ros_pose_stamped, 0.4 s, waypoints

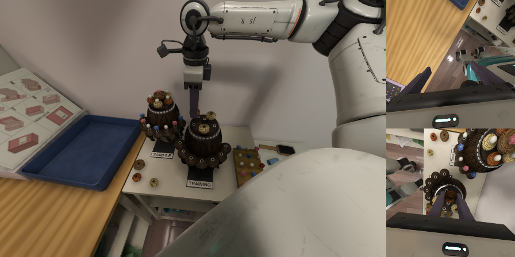R 452 -263 309, 1 0 -100, 77 -64 1, 36. L 208 309 511, 0 0 -100, 0 -100 0, 128. Base. Head -34 45. Camera 137 -45 600, 59 -39 -71, -56 -83 0
right_pose: {position: {x: 0.4520, y: -0.2633, z: 0.3093}, orientation: {x: 0.904, y: 0.427, z: 0.004, w: 0.003}}
right_gripper: {position: 0.0362}
left_pose: {position: {x: 0.2077, y: 0.3092, z: 0.5114}, orientation: {x: 1.000, y: -0.001, z: 0.000, w: 0.000}}
left_gripper: {position: 0.1280}
base: {forward: 0.0000, left: 0.0000, turn_left: 0.000}
head: {pan: -0.593, tilt: 0.787}

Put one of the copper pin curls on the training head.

right_pose: {position: {x: 0.4418, y: -0.2528, z: 0.2958}, orientation: {x: 0.904, y: 0.428, z: 0.002, w: -0.003}}
right_gripper: {position: 0.0299}
left_pose: {position: {x: 0.2086, y: 0.3087, z: 0.5108}, orientation: {x: 1.000, y: -0.001, z: 0.000, w: 0.000}}
base: {forward: 0.0000, left: -0.0001, turn_left: 0.000}
